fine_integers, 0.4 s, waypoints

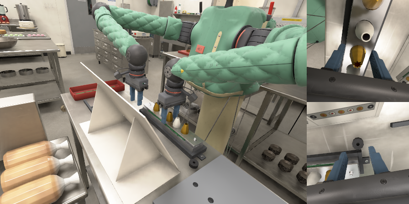R 580 9 918, 0 0 -100, 15 -99 0, 44. L 508 176 897, 0 0 -100, 100 5 0, 52. Camera 888 602 1273, -50 -73 -47, -84 53 7
58015,860,91797,-31305,-2427,-13,4421,50766,17594,89720,21691,22692,-44,5163

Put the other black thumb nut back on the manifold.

58023,843,91801,-31301,-2428,-6,4421,50744,17578,90061,21592,22777,-4,6763
